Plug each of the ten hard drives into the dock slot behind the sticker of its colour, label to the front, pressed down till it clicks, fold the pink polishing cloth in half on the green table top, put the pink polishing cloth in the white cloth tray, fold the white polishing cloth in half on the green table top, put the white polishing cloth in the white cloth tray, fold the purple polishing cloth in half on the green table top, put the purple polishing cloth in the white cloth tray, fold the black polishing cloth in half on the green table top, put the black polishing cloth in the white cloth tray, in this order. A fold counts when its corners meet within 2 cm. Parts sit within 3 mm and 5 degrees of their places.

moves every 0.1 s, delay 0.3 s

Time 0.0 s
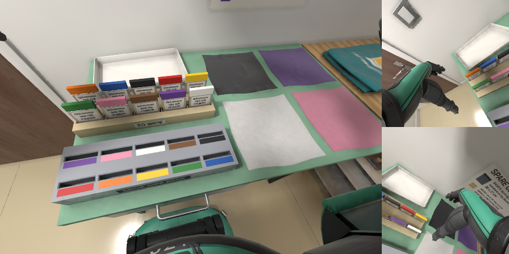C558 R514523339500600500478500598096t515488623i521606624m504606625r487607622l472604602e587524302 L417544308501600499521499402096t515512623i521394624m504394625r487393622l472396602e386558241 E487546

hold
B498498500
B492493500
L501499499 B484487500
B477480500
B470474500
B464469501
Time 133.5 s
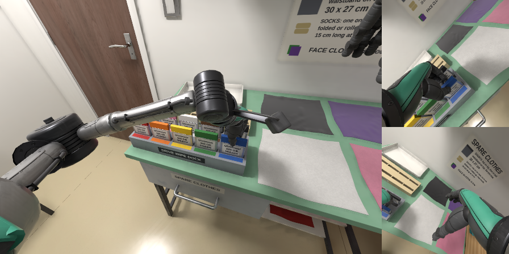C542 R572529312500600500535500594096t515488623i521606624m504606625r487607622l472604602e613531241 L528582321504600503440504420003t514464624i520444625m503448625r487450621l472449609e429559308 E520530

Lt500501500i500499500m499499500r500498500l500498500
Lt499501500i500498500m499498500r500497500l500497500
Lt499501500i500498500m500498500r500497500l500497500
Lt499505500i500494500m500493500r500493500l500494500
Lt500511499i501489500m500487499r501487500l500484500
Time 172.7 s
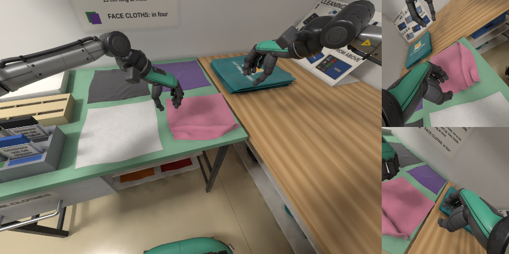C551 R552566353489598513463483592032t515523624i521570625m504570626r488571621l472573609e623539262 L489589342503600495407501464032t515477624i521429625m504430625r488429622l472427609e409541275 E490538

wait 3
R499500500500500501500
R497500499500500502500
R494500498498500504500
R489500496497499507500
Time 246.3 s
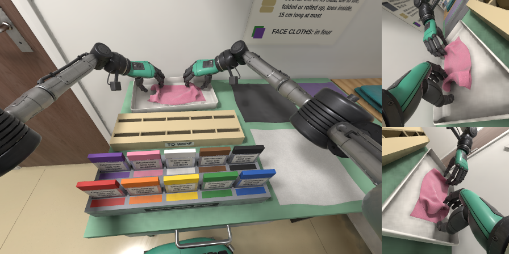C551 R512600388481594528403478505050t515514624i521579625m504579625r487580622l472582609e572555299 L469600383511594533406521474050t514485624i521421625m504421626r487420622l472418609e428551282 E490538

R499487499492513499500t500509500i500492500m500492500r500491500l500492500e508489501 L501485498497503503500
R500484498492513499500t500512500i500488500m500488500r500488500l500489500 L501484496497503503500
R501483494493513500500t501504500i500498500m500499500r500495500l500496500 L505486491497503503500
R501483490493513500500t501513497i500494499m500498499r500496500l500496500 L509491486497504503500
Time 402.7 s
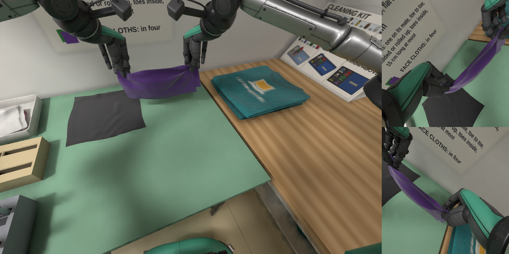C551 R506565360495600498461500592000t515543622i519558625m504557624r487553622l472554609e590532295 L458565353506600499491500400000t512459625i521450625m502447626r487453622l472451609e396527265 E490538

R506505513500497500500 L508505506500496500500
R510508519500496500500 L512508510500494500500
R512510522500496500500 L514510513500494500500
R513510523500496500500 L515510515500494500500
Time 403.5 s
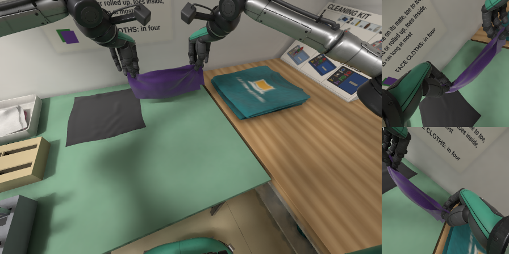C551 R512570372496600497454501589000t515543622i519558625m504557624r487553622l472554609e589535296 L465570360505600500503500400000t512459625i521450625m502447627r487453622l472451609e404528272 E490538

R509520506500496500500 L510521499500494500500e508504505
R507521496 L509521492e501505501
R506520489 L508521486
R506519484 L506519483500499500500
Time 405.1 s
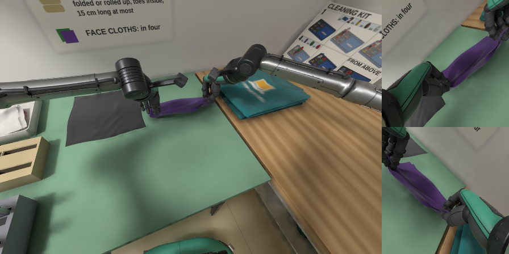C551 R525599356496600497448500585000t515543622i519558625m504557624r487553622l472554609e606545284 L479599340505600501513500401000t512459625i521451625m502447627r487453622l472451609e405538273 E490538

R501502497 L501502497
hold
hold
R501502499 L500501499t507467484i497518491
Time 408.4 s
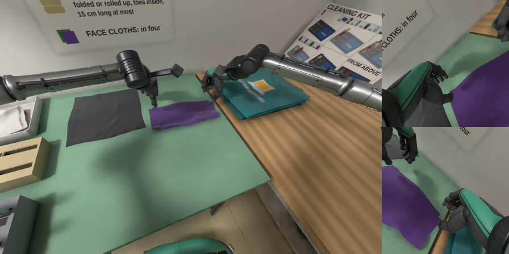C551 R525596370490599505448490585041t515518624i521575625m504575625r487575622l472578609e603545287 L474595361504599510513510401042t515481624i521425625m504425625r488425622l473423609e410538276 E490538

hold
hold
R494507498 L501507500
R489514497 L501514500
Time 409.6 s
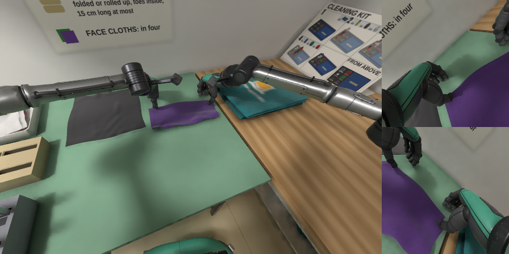C551 R522603371490599508448488585042t514518624i521575625m504575625r487575622l472578609e600548288 L474603363504599513513512402041t515481624i521425625m504425625r488425622l473423609e411541277 E490538

R494501502 L496501498
R494501502t502502500 L496500498t498501500
R494501502 L496500498
R494501502t502503500 L496500499t498502500
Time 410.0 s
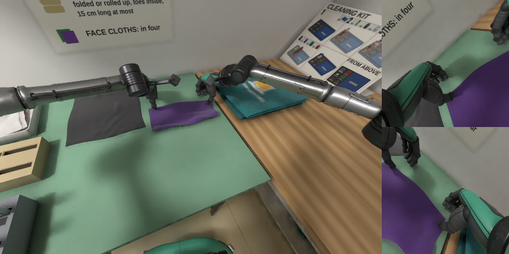C551 R520603372489599508448488585043t514517624i521575625m504575625r487575622l472578609e599549289 L472603363504599513513512402041t516481624i521425625m504425625r488425622l473423609e410541276 E490538

R494501501 L496501499
R494501501 L497501498t498502500
Rt502502500
hold
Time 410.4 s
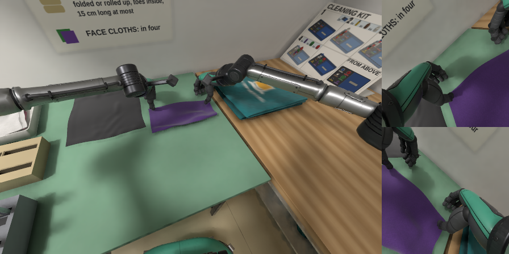C551 R518603372489599508448488585042t515518624i521575625m504575625r487575622l472578609e597549290 L471603362504599513513512402041t516481624i521425625m504425625r488425622l473423609e409541275 E490538

hold
R499501500
Lt498502501
hold
R500500500 L499499500
R500496500t501501501 L499496500
R500493499 L500492499
R500490497499500499500t500499500 L502488496499500500500
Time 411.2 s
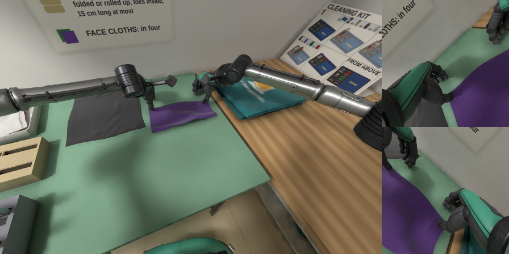C551 R517603373489599508448488585041t515519624i521575625m504575625r487575622l472578609e596549290 L470603362504599513513512402041t515481625i521425625m504425625r488425622l473423609e408541275 E490538

R502488493t499496500i500503500m500503500r500503500l500503500 L504485490t501503499i500497500m500497500r500497500l500496500
R506484486499500499500t499494499i500506500m500505500r500506500l500505500 L508483479499500500500t501504499i500495500m500495500r500495500l500494500
R511483478499500499500i500505500e518489489 L511484467498500499500e490489493
R515487469498500499500e524489483 L515490457t501502500e489491492
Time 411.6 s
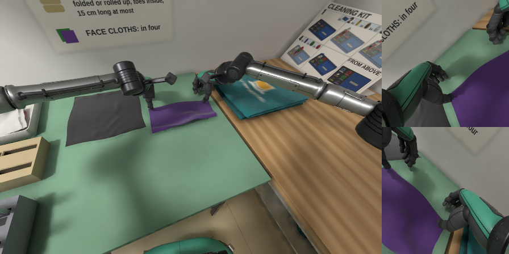C551 R517599371490599507448489585042t516519625i521575625m504576625r487576622l472578609e597548290 L471598359504599512513511401044t514483625i521424625m504424625r488424622l473422609e407539274 E490538

R518493464 L516496453498500500500r500499500e490495493
R518499465498500499500t500499500 L516500453497500500500e493500495
R515500472498500499500 L514500460e495500496
R510500481497500499500 L510500471498500500500e498499498
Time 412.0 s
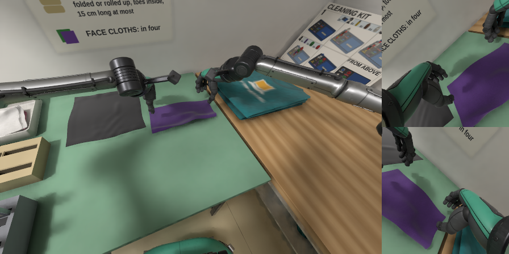C551 R522595362491599505448491585051t515514624i521580625m504580625r487581622l472582609e606544283 L475594346504599510513510401052t515487624i521420625m504420625r488420622l473417609e403537271 E490538

R506500488 L506501482498501500500
R502501494 L503501491
hold
L500500500499500500500
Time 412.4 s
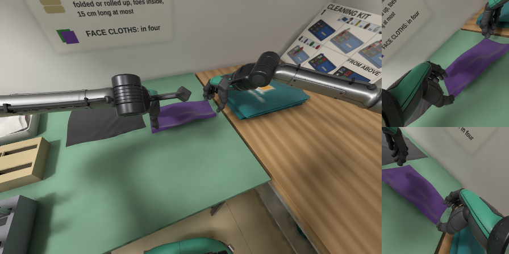C551 R527594351492600503448493585052t515513624i521580625m504580625r487581622l472582609e612543278 L480594332504600508513508401052t515487624i521420625m504420625r488419622l473417609e401536270 E490538

hold
hold
hold
hold
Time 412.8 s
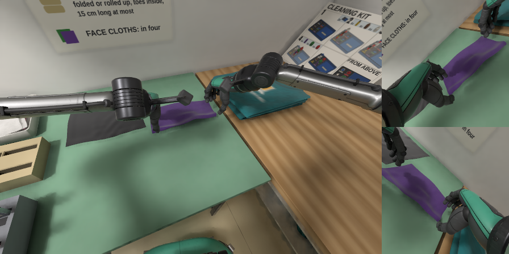C551 R528594350492600502448494585052t515513624i521580625m504580625r487581622l472582609e612543277 L480594330504600507513506401052t515487624i521420625m504420625r488419622l473417609e401536270 E490538

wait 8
R496506504498500499500t500498500i500502500m500502500r500502500l500502500 L500506504498500500500t500498500i500501500r500501500l500502500
R493513508497500498500t500497500i500503500m500503500l500503500 L500513509497500499500t500493500i500503500m500502500r500503500l500504500
R494517506497500498500t500497500i500503500m500503500r500503500 L499517509497500499500t500498500i500502500r500502500l500501500
R498515502m500502500l500502500 L499515505t500495500i500503500r500502500l500502500
R501512499499500499500 L500512501499500500500t501489498i500506499m500504499
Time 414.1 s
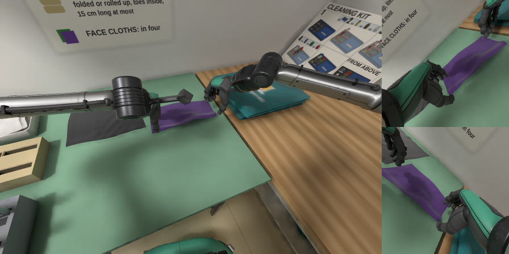C551 R527596351493600501448496585054t515512624i521581625m504581625r487582622l472584609e610544280 L480596331504600505513504401051t515486624i521421625m504420625r488420622l473418609e402538271 E490538

R501510499 L501510499499500500500t500498500i500501500m500501500
R500508500 L500508500t500504500m500501500
R500506500 L500506500t499507501
R500503500
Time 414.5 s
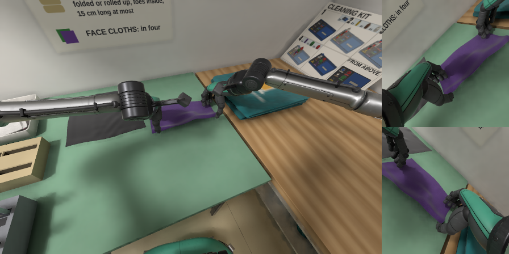C551 R526603352495600498448499585058t515510624i521584625m504584625r487584622l472586609e609546281 L480602333505600502513501401037t516476624i521426625m504424625r488422622l473421609e403540271 E490538

hold
Rm500501500
Lm501500500
R500501500t500501500r500497500l500497500 Lt500499500i500501500m501502500r500502500l500501500
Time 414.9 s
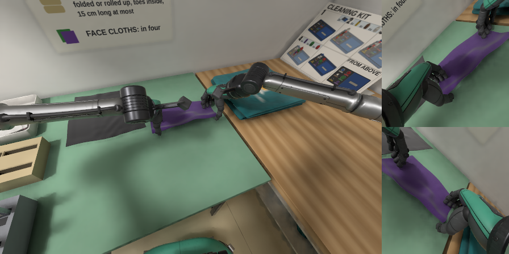C551 R526604352495600499448499585058t515510624i521584625m504583625r487584622l472586609e609546281 L480604333505600502513501401045t515483625i521424625m504423625r488422622l473421609e403541272 E490538

Rt500506500i500497500m500499501r500494500l500494500 L499500501t500495499i500502500m500501500r500506500l500506500
R499501501t500503500i500498500r500498500l500498500 Lt501490499i500504500m500502500
R498501502t500503500r500496500l500497500 L500500502t501486498i500506499m500503500r500504500
R498501502t501509500i500495500m500497500r500496500l500497500 Lt500491499m500503500r500503500l500502500
R499501502t500502500i500496500m500496500r500498500l500498500 L500500502t499504501i500499501m500499501r500499500l500499500
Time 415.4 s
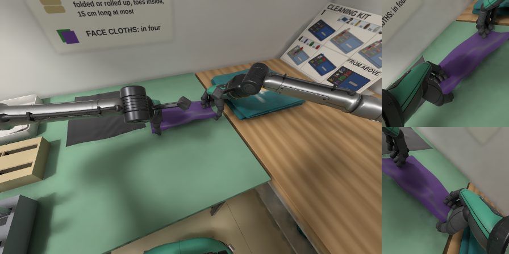C551 R526604353495600499448499585053t515514624i521582625m504582625r487580622l472582609e608546281 L480604333505600502513501401035t516476624i521427625m504425625r488428622l473426609e403541271 E490538

R499501502t500505500i500496500m500498500r500497500l500497500 Li500499501m500502501r500499500l500499500
R499501502t501513498i500492499m500495500r500496500l500496500 L500500502m500503500
R499501502t501523495i499488498m500494499l500496500 Lt500501500i500502500r500501500l500501500
R499501502t502523494i499487498m500492499r500495500l500495500 L499501502t500496500m500501500r500505500l500505500
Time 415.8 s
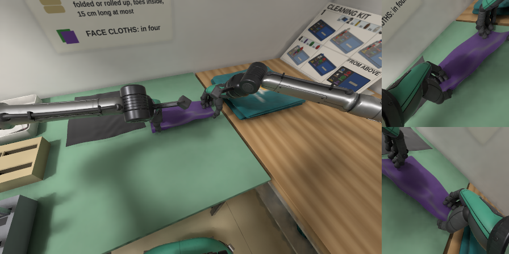C551 R525604353495600499448499585045t515518624i521578625m504578625r487577622l472579609e608546282 L480604334505600502513501401033t515475624i521428626m504427625r488428622l473426609e403541272 E490538

R499501502t501513496m500492499r500494500l500494500 Lt501492499i500504499r500506500l500506500
R499500502t500503500m500493500r500494500l501494500 L500500501t501488498i500506499m500502500
R499500502t499496502i500499500r500495500l501495500 L500500501t501488497i500507499m500503500r500503500l500503500
R498500502t499494503i500501501r500495500l500495500 L500500502r500502500l500502500
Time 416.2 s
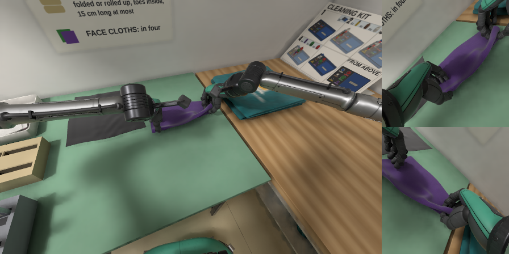C551 R525604354495600498448499585010t517542619i520564623m504571624r487571622l472572609e607547283 L480604335505600502513501401028t515473624i521431625m504430625r488432622l473430609e404541272 E490538

R498500502t499494502m500499501 Li500504499m500503499r500503500l500503500
R499500502m500499501r500497500l500497500 L500500501t500499500
R499500502t500500501i500499500m500499501l500498500 L500500501t500498500m500502500r500502500l500502500
R499500502t500504500i500497500r500498500 L499500502i500502500m500502500
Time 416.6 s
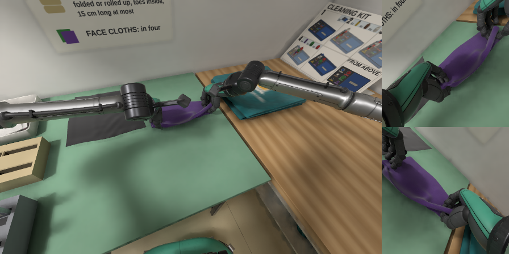C551 R524604355495600498448499585013t516536622i520564624m504565624r487564622l472566609e606547283 L480604335505600502513501401012t516462621i521438624m504433624r488436622l473434609e404541272 E490538

R499500502m500499500l500498500 Lt500498500r500501500l500502500
Rr500498500l500498500 Lr500502500
R499500501t500499500m500500501r500497500l500497500 L500500501t499501501i500500501l500502500
Rt499497501i501500500 Lt499503502i500499501m500501501r500502500
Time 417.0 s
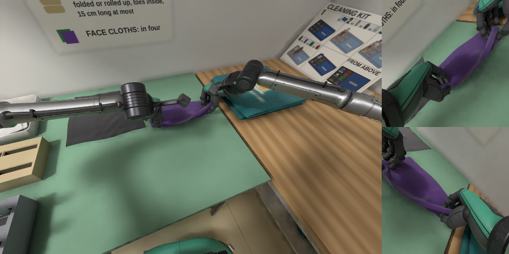C551 R524604356495600498448499585008t516539622i520561624m504563624r487562622l472563609e605547284 L480604336505600502513501401008t516461622i521440624m504435624r488438622l473436609e404541272 E490538

Rt499496501i501501500 Lt499504502l500501500
Rt499496501i500501501 Lr500502500l500502500
Rt500497501i500501501 Lm500501500r500502500l500503500
Rt500497501i500501501m500502501 Lt500501500r500502500
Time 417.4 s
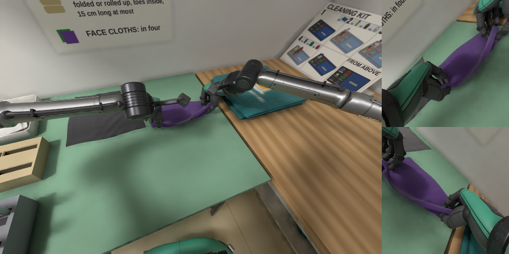C551 R524604356495600498448499585011t515535623i521562625m504562624r487559622l472561609e605547284 L480604336505600502513501401012t515464624i521440625m504436625r488441622l473438609e404541272 E490538

Rr500499500l500499500 Lt500501500
Rt500499500m500501501 Lt500501500
R500499500t500502500i500499500 L500499500t500501500l500499500e500496501
R500497500 Lr500498500l500497500
R499496501t501507498i500496499m500499500 L500499501i500501501m500504501
Rt501513496i500493498m500496499r500499500l500499500 Lt500499500i500499500m500499500r499500500l499500500
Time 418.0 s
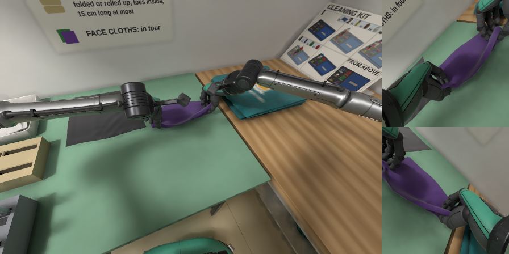C551 R524604356495600498448499585013t515534624i521562625m504562624r487558622l472560609e605547284 L480603336505600502513501401013t515466624i521439625m504436625r488442622l473441609e404540272 E490538

R499499501t502521492i499489496m500494498 L500499501t501489497i500505498m500502499r500502500l500502500
Rt502521490i499488495m500493497 L500499501t502478492i499511496m500505498l500503500
R499500501t502520490i499488495m500494498r500498500l500499500 Lt503473488i499514495m500508497
Ri500487495l500498500 L499500501
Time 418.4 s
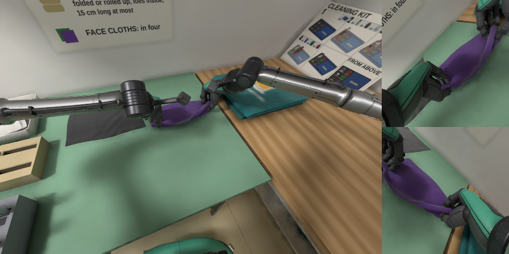C551 R523603356495600498448499585001t516542621i521557624m504560624r487557622l472559609e605546284 L480603336505600502513501401012t515465624i521440625m504437625r487441622l472439609e404540272 E490538

Rt503520490m501494498 L499500501i500513495r500501500l500501500
Ri500486495 Lt502487493r500502500
Rr500499500 Li499513495m500503499l500501500
Rm500493498l501499500 Ll500501500
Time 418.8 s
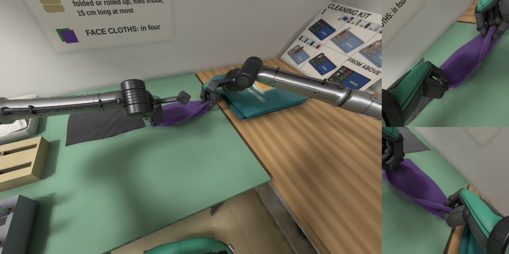C551 R523603357495600498448499585000t516544621i521558624m504558624r487555622l472557609e605547284 L479603337505600502513501401000t515447618i521444624m504443623r488443622l473441609e404540272 E490538

Rt502521490i498485494 Lt500515507i499497502m500496503
Rm500493497 Lt500510507i500502501m500500503r500505500l500506500
Rr500499500l500499500 Li500504500m500501502l500505500
Ri499484494m501492497 Lt500499502i500506500m500505500r500505500l500506500
Rt503521489 Lt500495500i500505500m500506500r500505500l500504500
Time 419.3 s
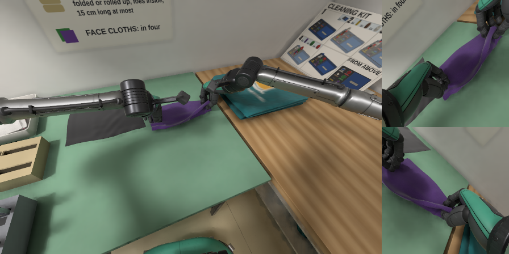C551 R523603357495600498448499585000t516544621i521558625m504558625r487555622l473556609e605546284 L479603337505600502513501401000t515452621i521442626m504442624r488445622l472443609e404540272 E490538

Li500506499m500505500
Rt503522489r500499500l500499500 Lt501496499i500507498m500506500
Lt501494498i499505498m500502499
R501497497 Lt502481493i498510496m500504497
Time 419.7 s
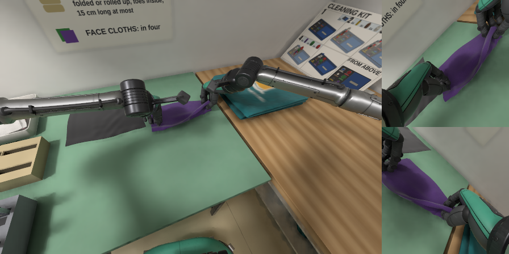C551 R523603357495600498448499585000t516544621i520559625m505557625r487554622l473555609e605546284 L479603337505600502513501401000t514457626i522447626m504448626r487452622l472450610e404540272 E490538

R502493494 Lt504470487i498515494m501507496
R504490491 Lt505465483i498519491m501508495
R505490489
R505494487 Lt505471485i495517492m501509495
